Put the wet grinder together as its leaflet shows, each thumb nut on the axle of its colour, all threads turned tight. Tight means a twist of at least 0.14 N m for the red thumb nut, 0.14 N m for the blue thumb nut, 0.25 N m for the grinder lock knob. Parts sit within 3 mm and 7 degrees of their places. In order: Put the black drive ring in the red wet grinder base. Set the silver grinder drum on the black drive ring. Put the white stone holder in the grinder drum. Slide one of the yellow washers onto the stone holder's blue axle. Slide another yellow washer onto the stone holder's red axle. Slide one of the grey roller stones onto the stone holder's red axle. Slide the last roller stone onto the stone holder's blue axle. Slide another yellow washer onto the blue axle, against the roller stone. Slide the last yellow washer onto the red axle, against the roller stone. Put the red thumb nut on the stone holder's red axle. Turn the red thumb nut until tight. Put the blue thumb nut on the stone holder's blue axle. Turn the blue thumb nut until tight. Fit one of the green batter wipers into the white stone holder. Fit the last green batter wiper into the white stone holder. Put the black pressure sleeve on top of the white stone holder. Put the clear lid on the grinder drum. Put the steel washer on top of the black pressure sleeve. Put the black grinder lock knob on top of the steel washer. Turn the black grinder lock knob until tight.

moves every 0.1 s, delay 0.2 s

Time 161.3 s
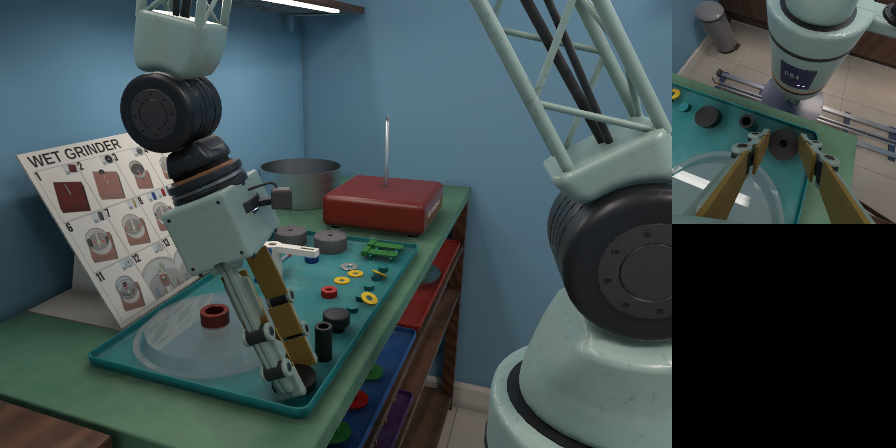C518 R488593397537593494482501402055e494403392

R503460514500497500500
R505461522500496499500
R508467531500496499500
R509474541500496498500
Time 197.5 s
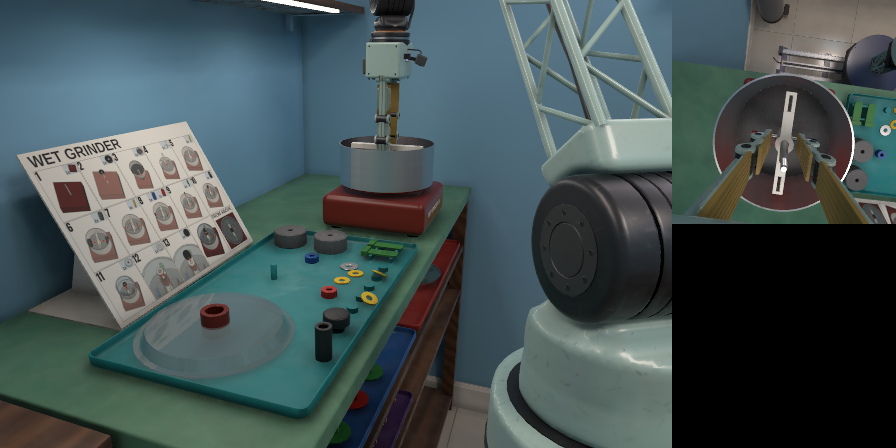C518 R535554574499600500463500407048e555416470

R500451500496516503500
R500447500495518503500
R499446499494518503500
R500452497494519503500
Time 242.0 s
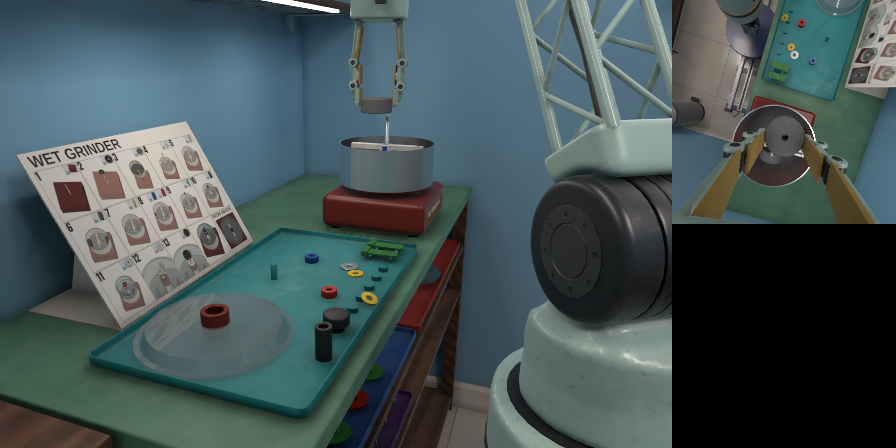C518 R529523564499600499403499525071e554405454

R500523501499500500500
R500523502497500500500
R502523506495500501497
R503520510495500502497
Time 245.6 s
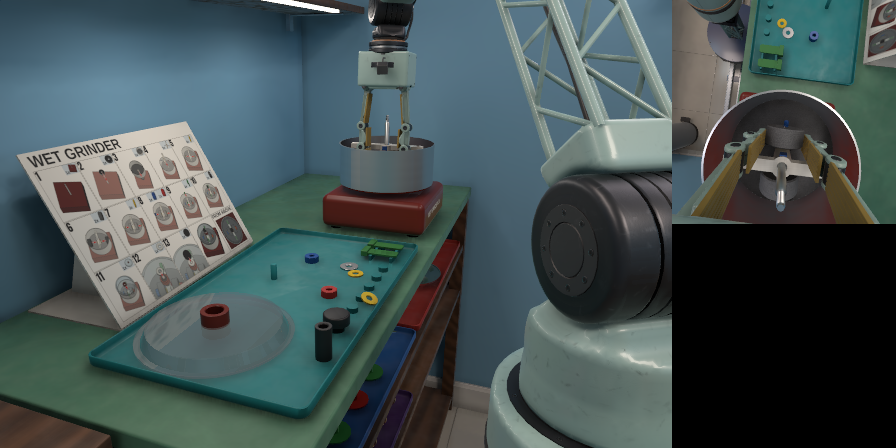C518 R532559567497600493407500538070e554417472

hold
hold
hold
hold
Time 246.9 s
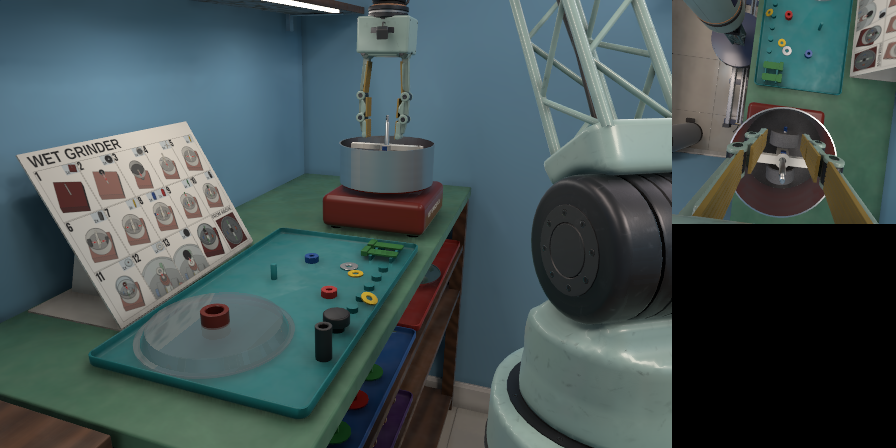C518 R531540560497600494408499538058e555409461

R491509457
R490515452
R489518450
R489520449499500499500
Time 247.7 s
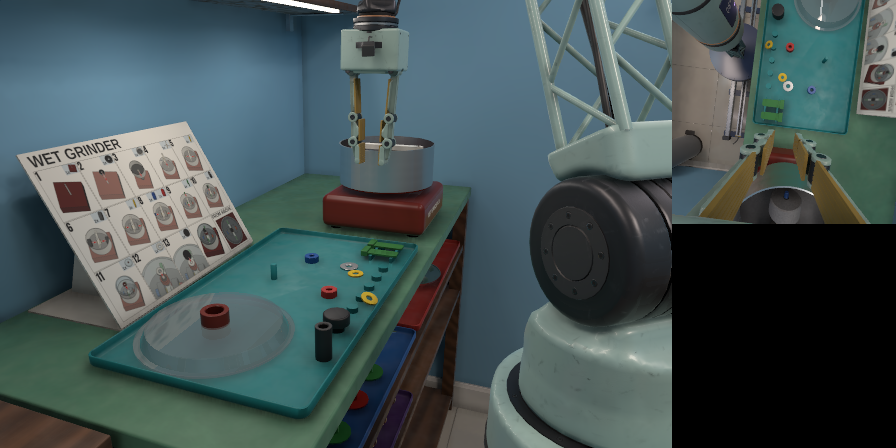C518 R521550523498600495407500538038e552397438

R489521450
R489521449
R489521451
R490525456499500500500
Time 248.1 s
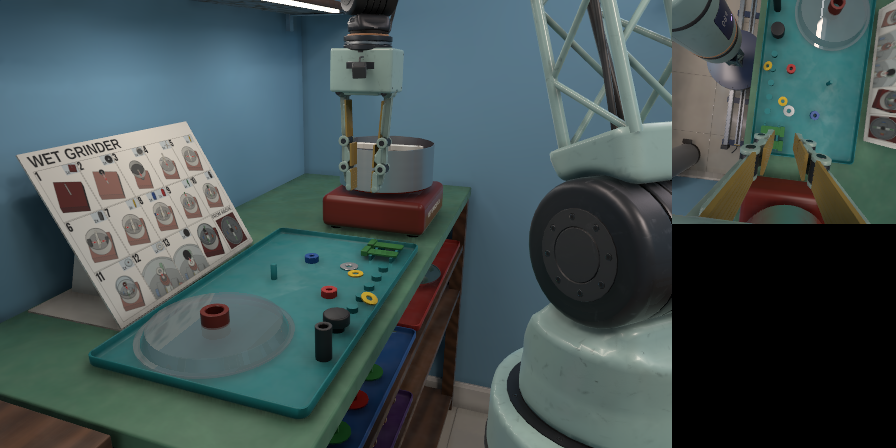C518 R516559503498600496408500538038e550393428

R492530463
R494537474
R496539483
R498534492
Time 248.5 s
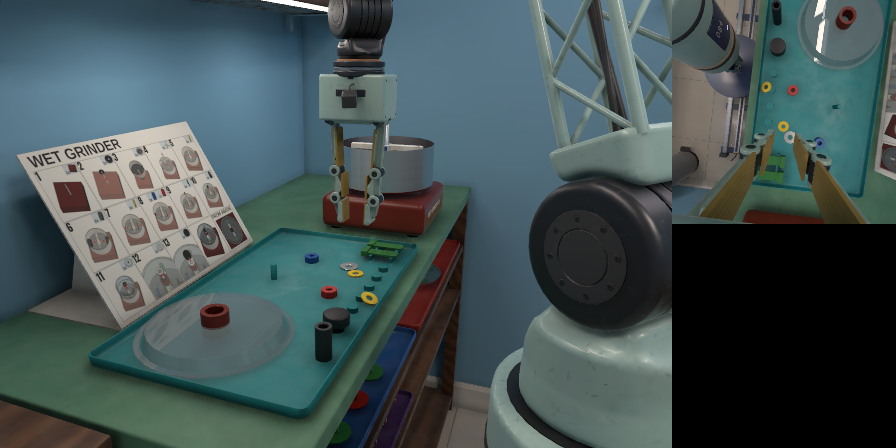C518 R512570485499600496408501538038e547392424

R499525496
R500513500500500501500
hold
hold
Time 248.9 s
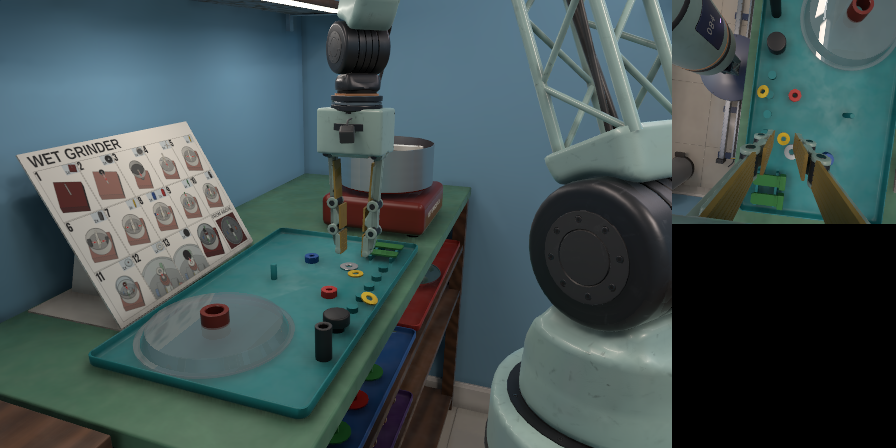C518 R511583482499600495408501538038e541396433

hold
hold
hold
R500507499
R500514499
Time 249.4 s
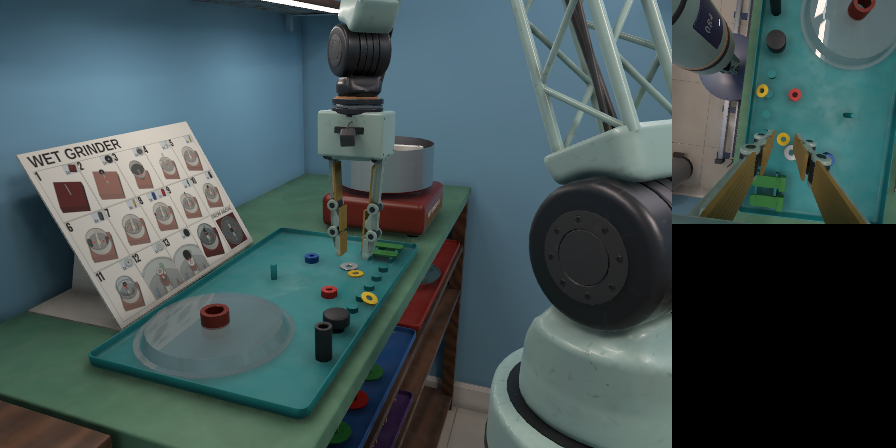C518 R511583482498600495408500538038e540397434

R499520499
R500520500
R500517500
R500513500
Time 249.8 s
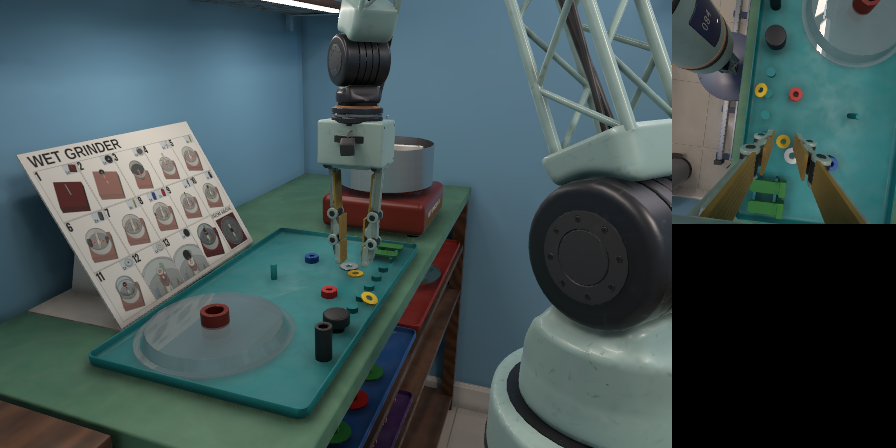C518 R511588482498600495407500538038e538399438

R500507499
hold
hold
hold
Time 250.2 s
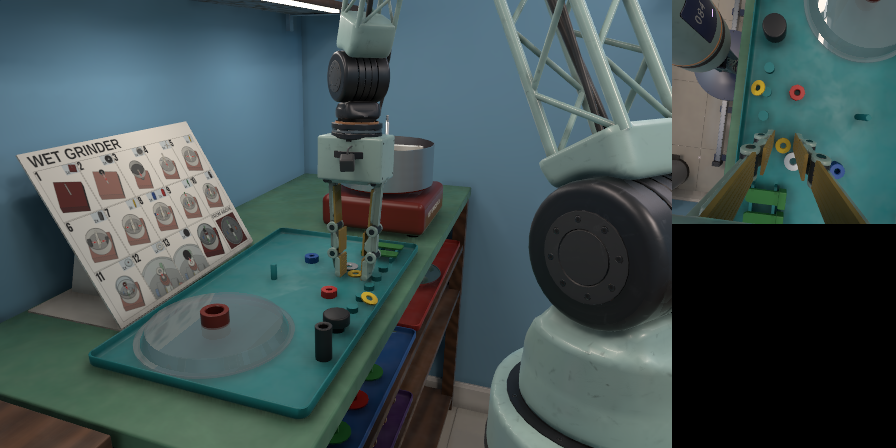C518 R511594482498600495407500538038e536402442

hold
R500500500500499500489
hold
hold
hold
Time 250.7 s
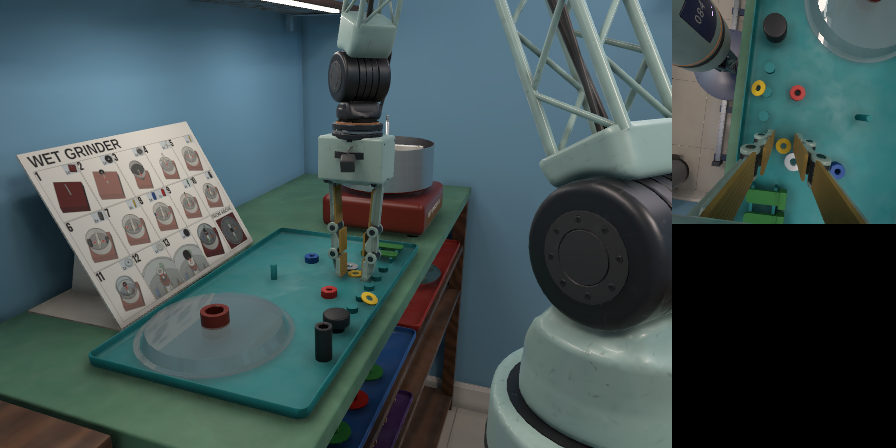C518 R511594482498600495407500538038e536402442

hold
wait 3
R500488501
R500474504
R503462512
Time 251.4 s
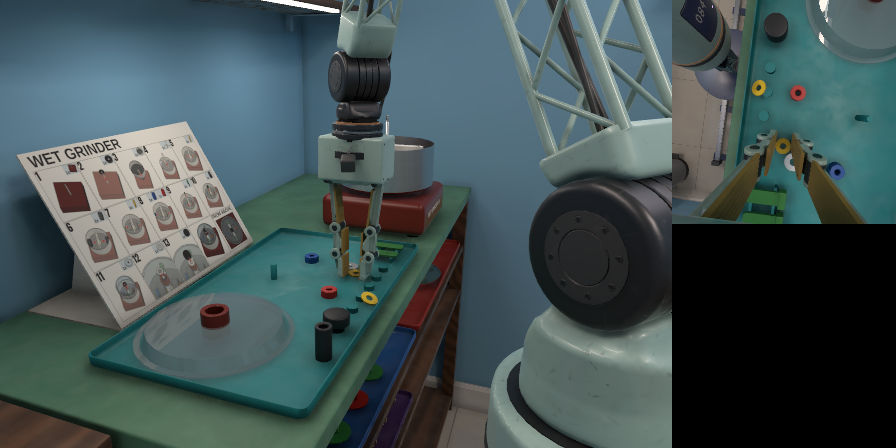C518 R511594482498600495407500537029e536402442

R504460522
R507461533500500500500
R509464542
R511468548501500499500
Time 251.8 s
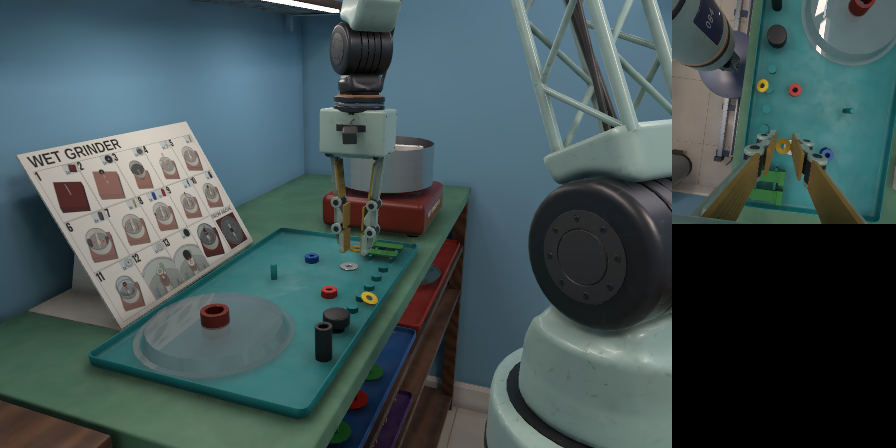C518 R512581486498600496407500537029e542396433

R511469550
R511468550
R511469551502501499500
R511469550
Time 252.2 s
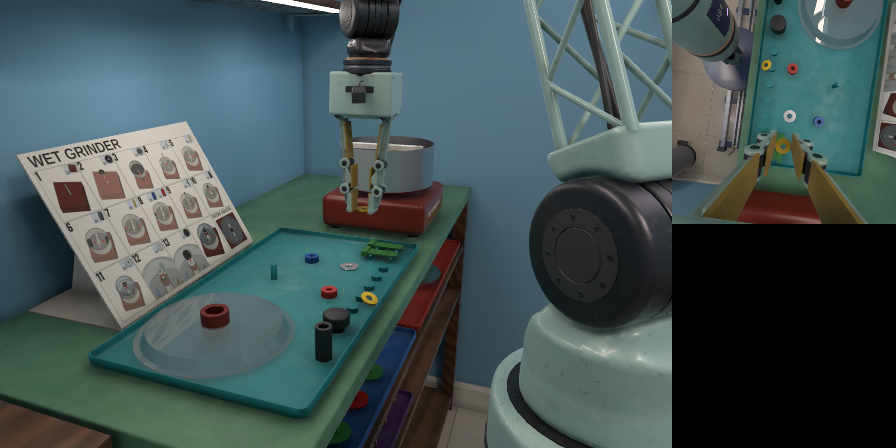C518 R517566504498600496407499537029e548395433

R511469550
R511469550502500499500
R511469550
R511469550502500499500
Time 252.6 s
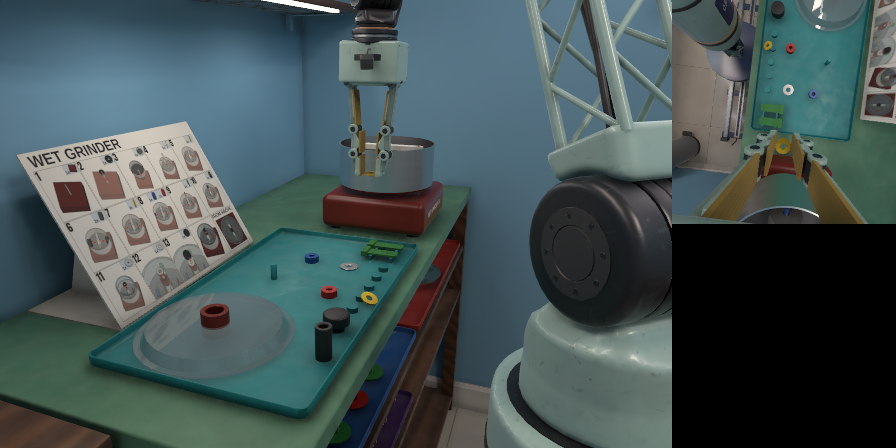C518 R521553524498600497407499538029e552396438

R511469550502500499500
R511469550
R511469549502500499500
R511471549
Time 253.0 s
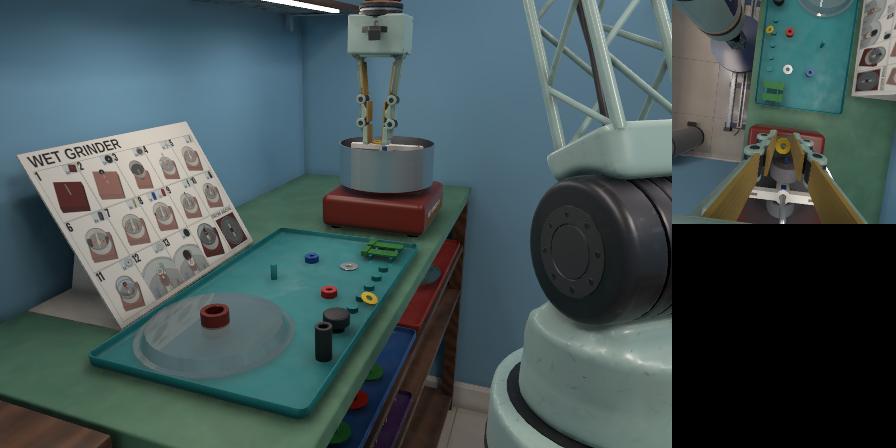C518 R526540544498600498407500538029e554400445

R510474544502500499500
R507484533
R505496520502500499500
R502510510
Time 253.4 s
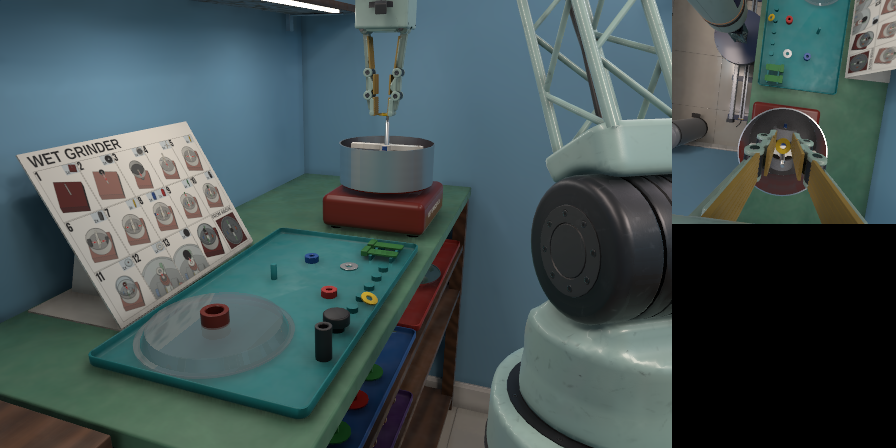C518 R531527563499600498407500538029e555405455

R501520504
R500526501
R500527501
R501524503501500500496
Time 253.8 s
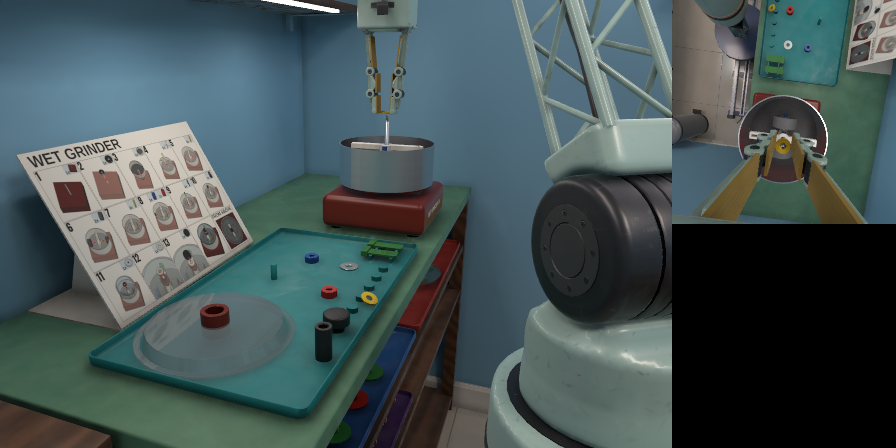C518 R533529568500600499407500538029e555408459

R501519505
R501513503
R501513501
R501512501
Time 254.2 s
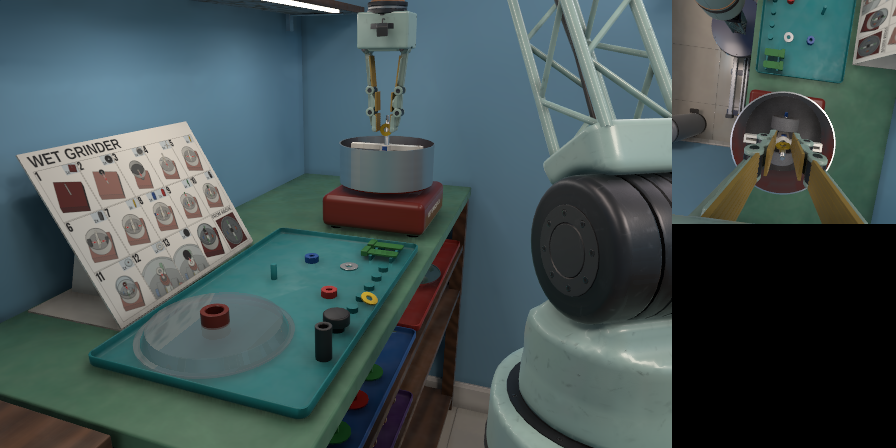C518 R533539569500600499407500538029e555410463

R500511501
hold
R500503500
hold
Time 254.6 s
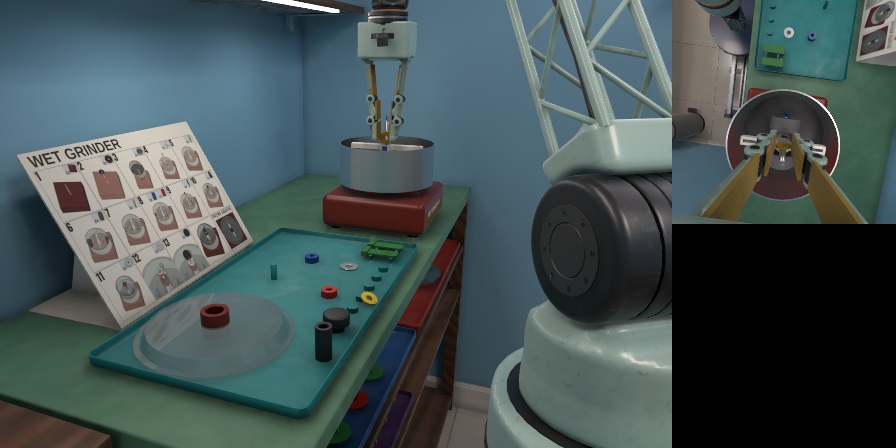C518 R533544570500600500407500538029e554411464

hold
R497499492
R494496483500499500500
R490497473
R488501468
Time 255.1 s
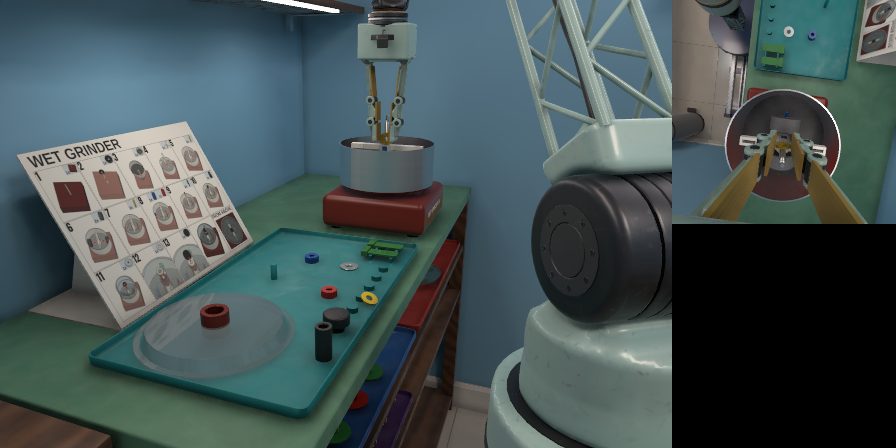C518 R533544569500600500407500538029e554411463

R489513471
R492523479
R496530489
R498529496
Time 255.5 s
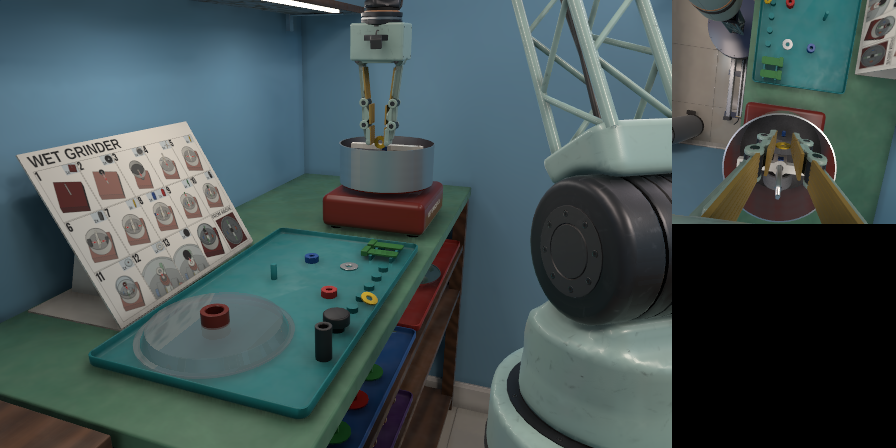C518 R528545557500600502407500537029e553405455

R500523499
R500517500
R500510499
R500504500
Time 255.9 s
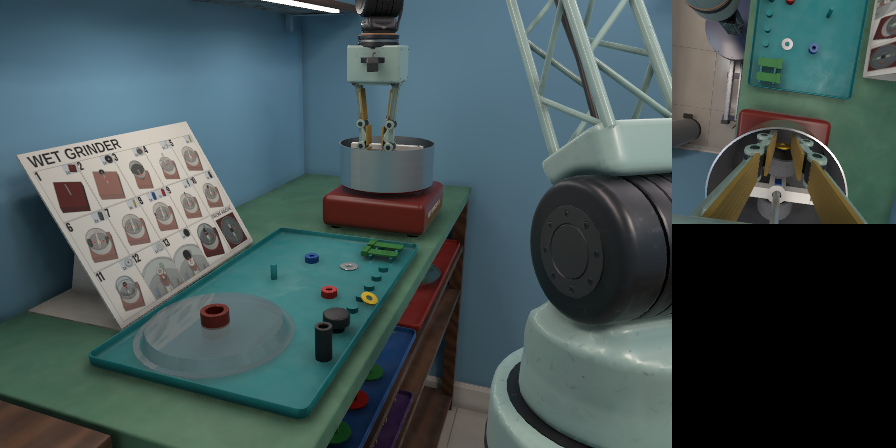C518 R527557554500600500407500537029e551408458

R501500502
R502499505
R502500506
R503500506
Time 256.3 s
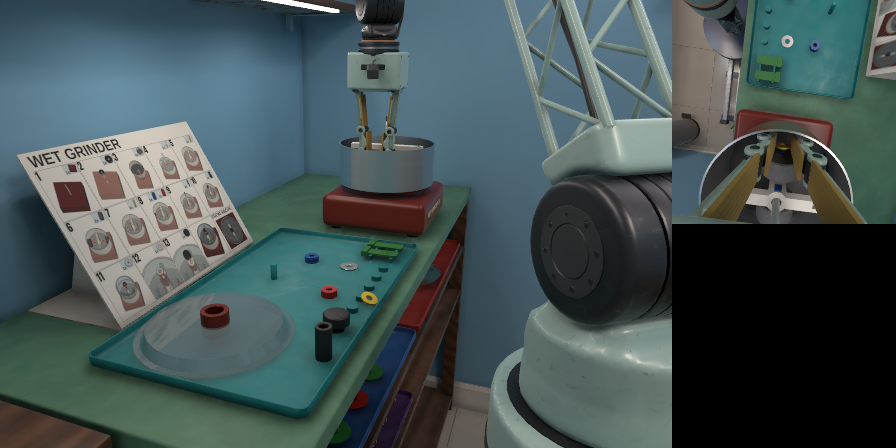C518 R527559554500600500407500537029e551408459

R503500507
R503500507
R501500505
hold
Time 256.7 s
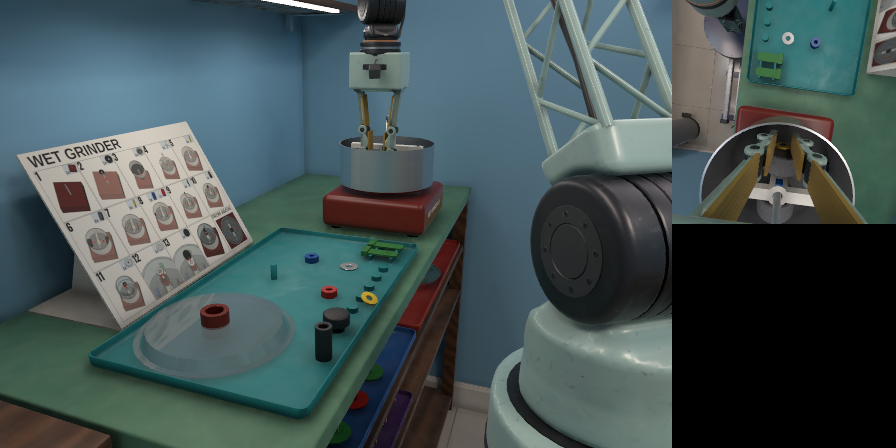C518 R528559557500600500407500537029e551410461

hold
hold
R500500500500500500510
R500500500500500500509
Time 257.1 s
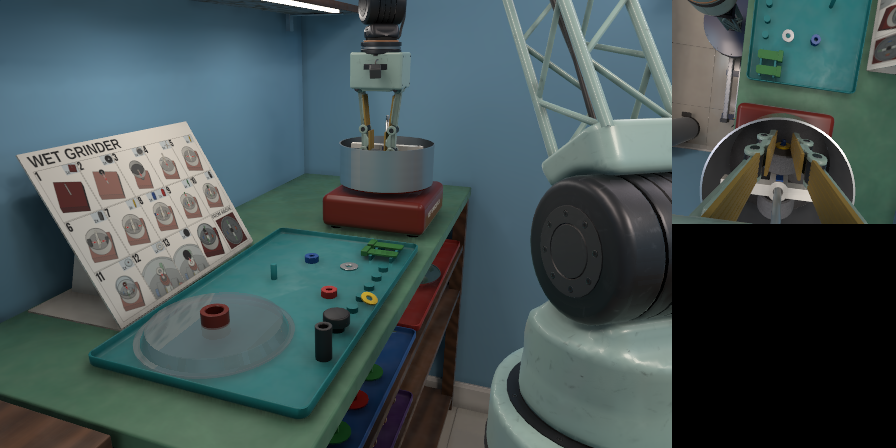C518 R528559558500600500407500537029e551410462

hold
hold
hold
hold
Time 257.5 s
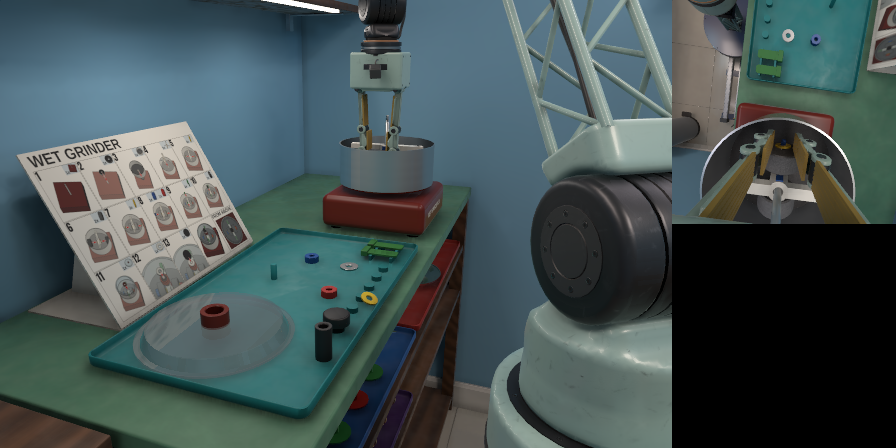C518 R528559558500600500407500537038e551410462

hold
hold
hold
hold
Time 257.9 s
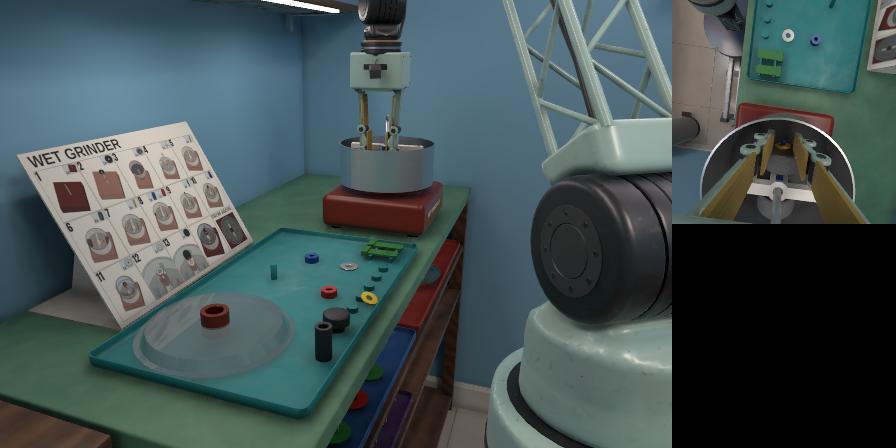C518 R528559558500600500407500537038e551410462

hold
hold
hold
R500488500
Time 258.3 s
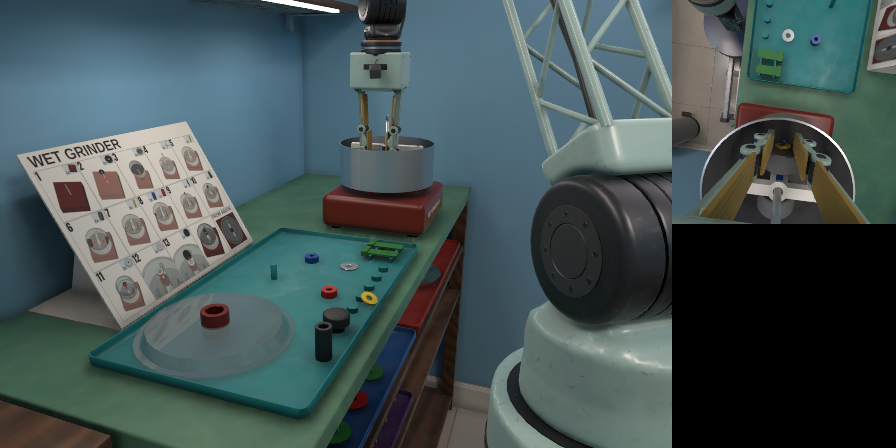C518 R528559558500600500407500537038e551410462

R500474500
R500458500
R500454500
R500460500
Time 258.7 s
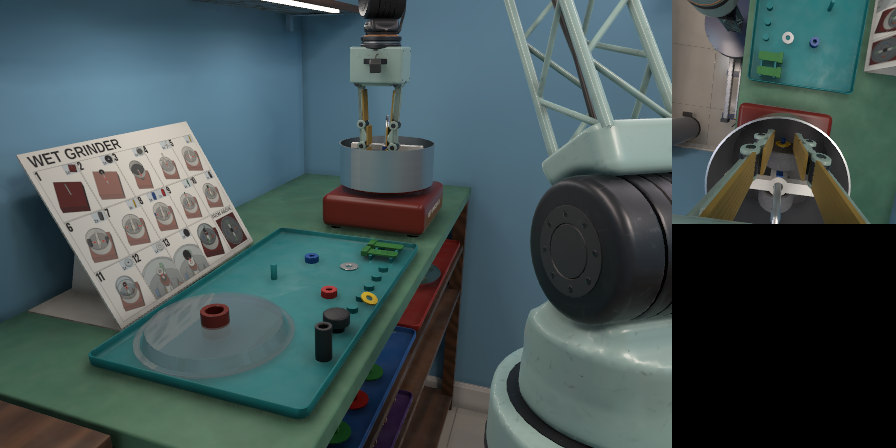C518 R528554558500600500407500537038e552409460

R500472500
R500487501
hold
hold
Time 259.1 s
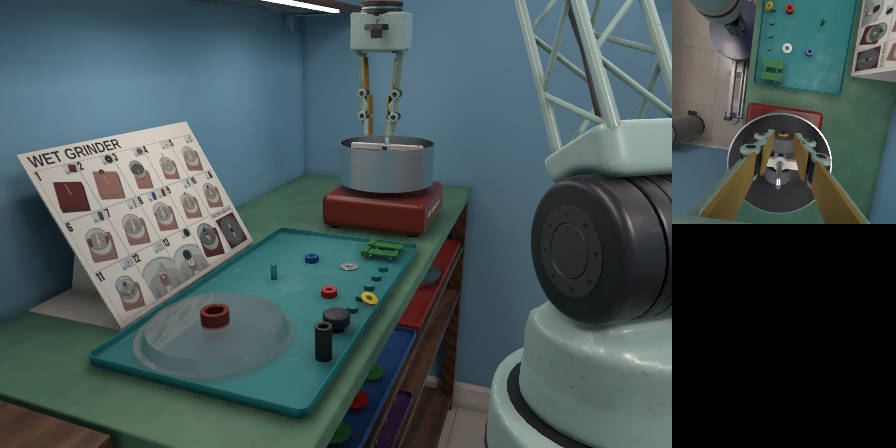C518 R528538558500600501407499537038e554404453

hold
hold
B500505500
B500513500
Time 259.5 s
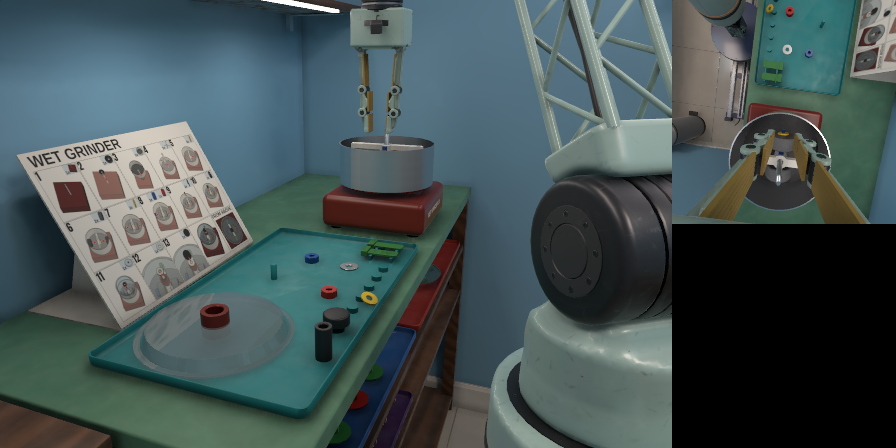C518 R529537558500600500407500537038e554404453

B499523500
B499532500
B500540500
R499500499 B500548500
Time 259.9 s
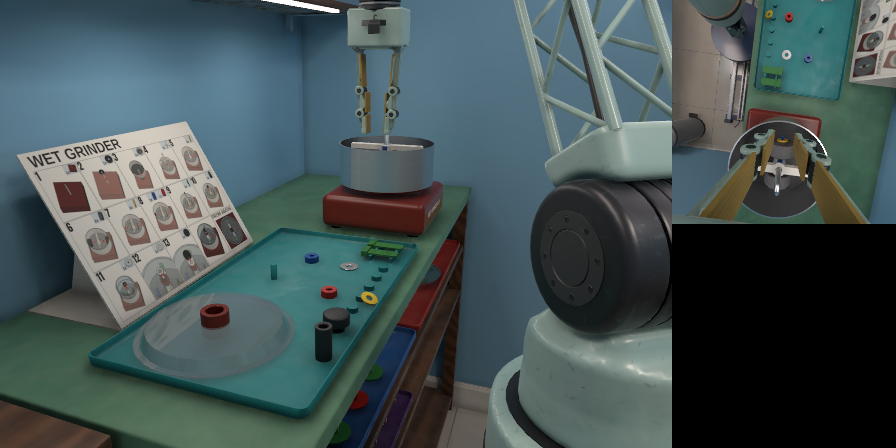C518 R526537553500600500407500537038e552404449

B499554501
B499560500
B499564500
B499568500
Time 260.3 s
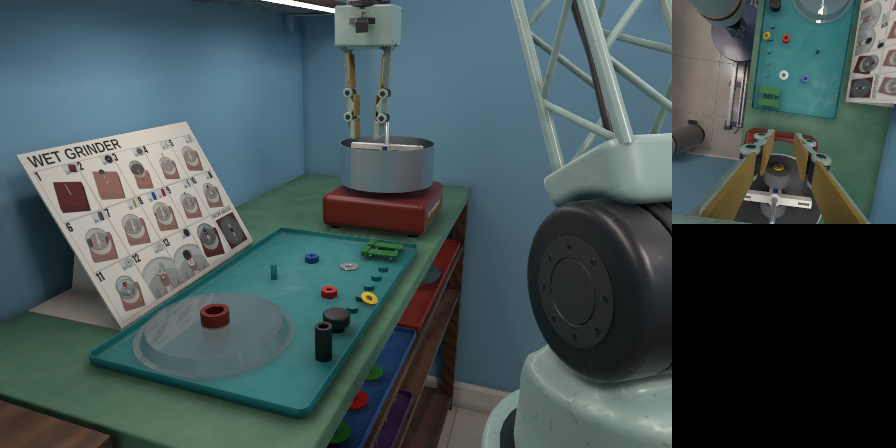C518 R519537534500600500407500537038e545404432

B499569501
B500569501
B500568501
B499566500
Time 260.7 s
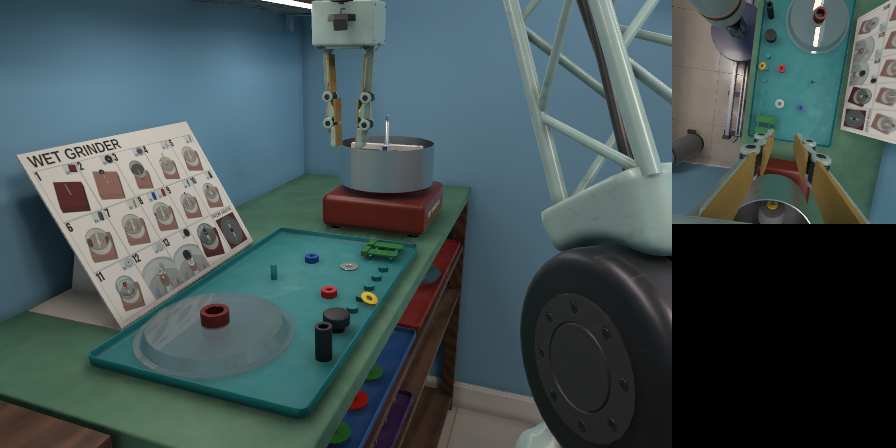C518 R508537508500600500407500537038e535404406

B499562500
B500557500
B500550501
B499543501
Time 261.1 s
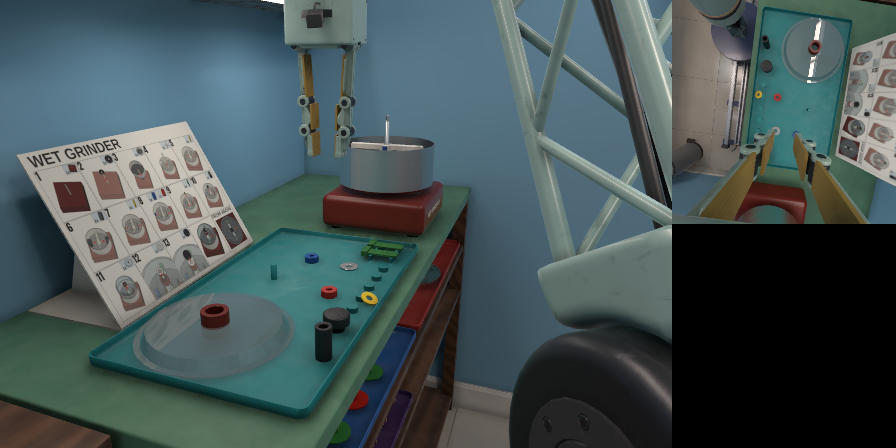C518 R498537483500600501407500536038e524404381

B499535500
B500527500
B500517500
B500508500
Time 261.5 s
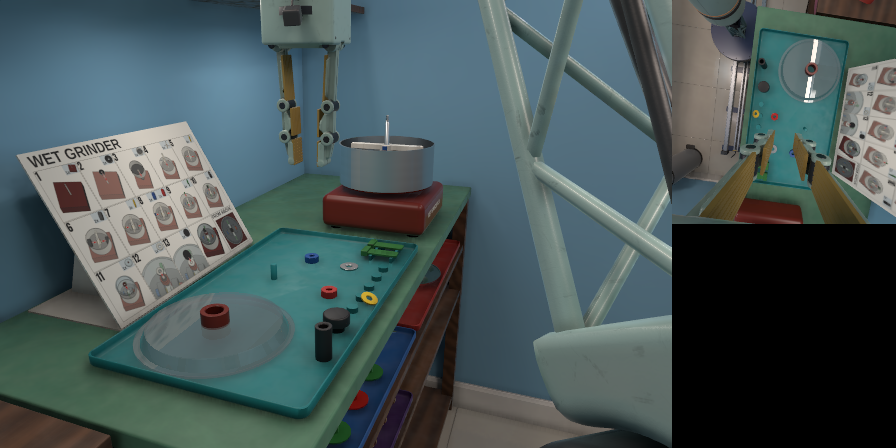C518 R491537467500600501407500536038e517404363

hold
hold
hold
hold
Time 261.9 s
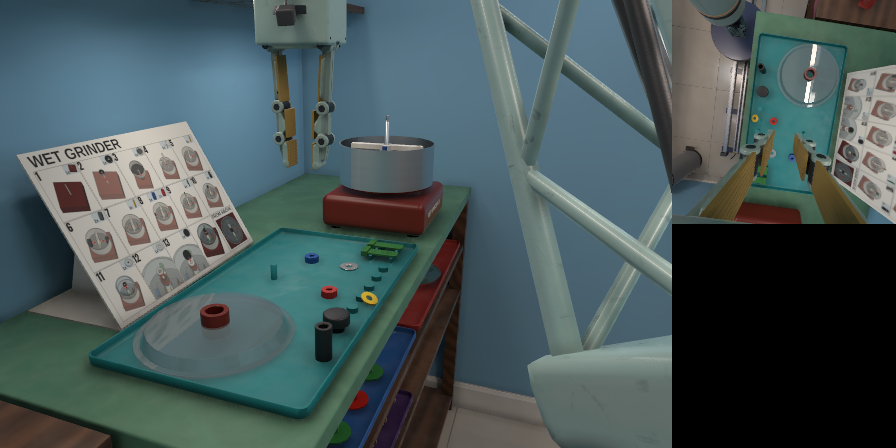C518 R490537464500600501407500536038e516404359

hold
hold
R504506499501507502497
R508512497502515505500
R513519496502522508500
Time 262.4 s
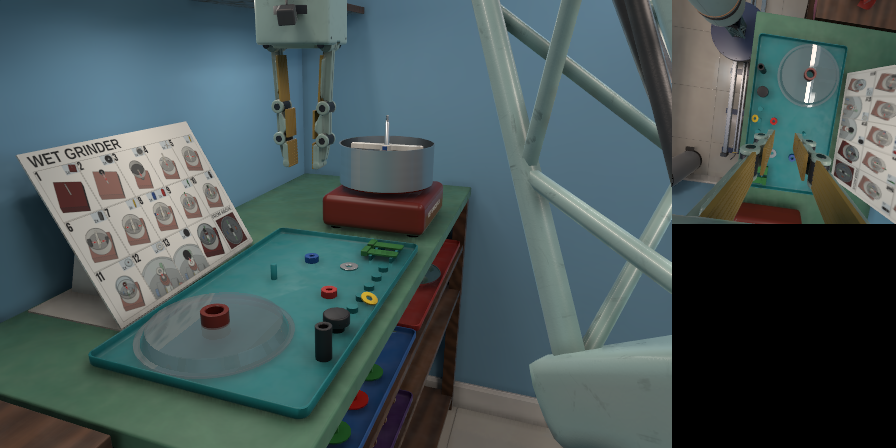C518 R490537464500600500407500536038e516404359

R516523495502527510500
R518526494501530511500
R518526494501531511500
R517526494500531511500
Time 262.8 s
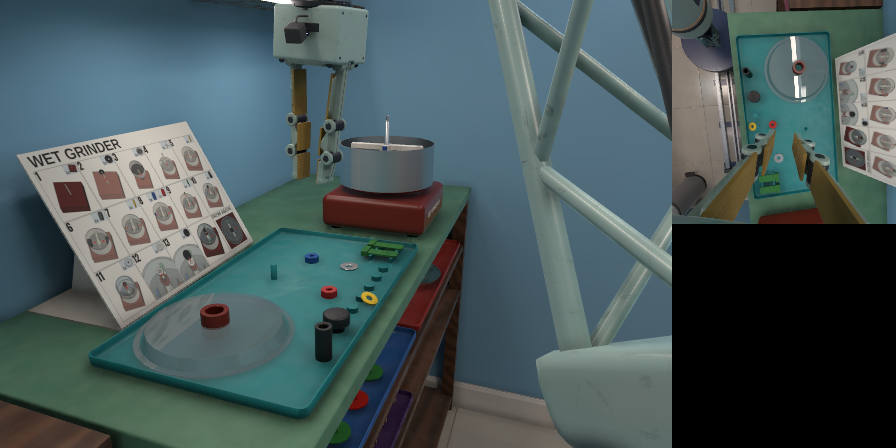C518 R494545463492600504421491561035e520403358

R517525494499530512500
R518525494498529513500
R518526494497529513500
R518526494496529513500
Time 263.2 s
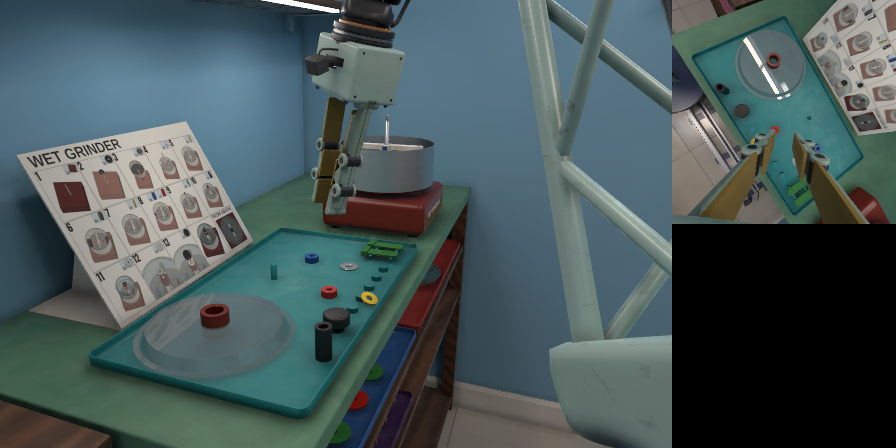C518 R501555460479597511458481589035e528402357

R517526494495529514500
R518525494494528514500
R517526495493527515500
R517525494492526515500
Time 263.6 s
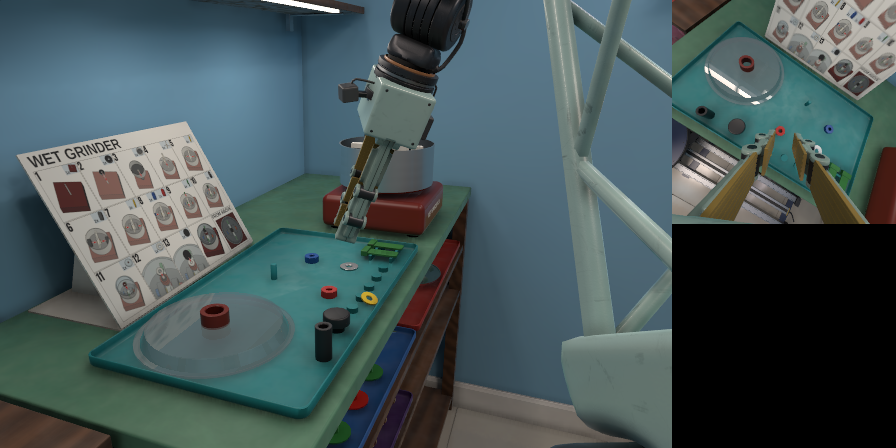C518 R509566458466592518502482598035e536404360

R516525495492524514500
R511521496494517510500
R507518498496510506500
R502511499
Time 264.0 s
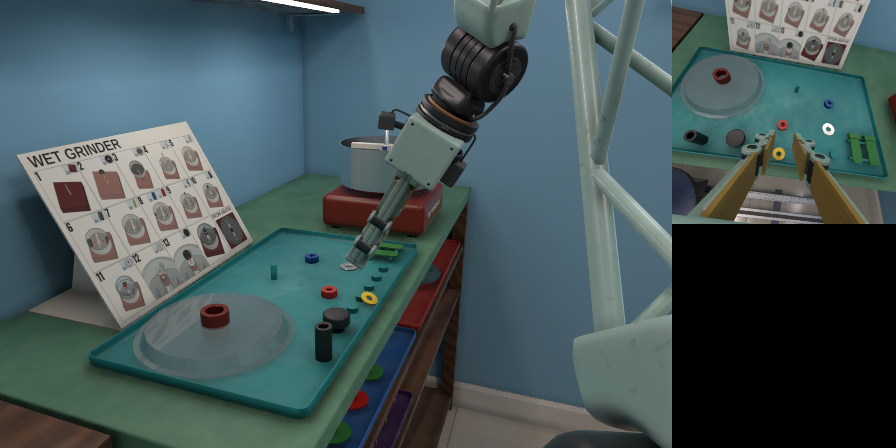C518 R515577455455586523541497591035e546408367

hold
hold
hold
R500500500
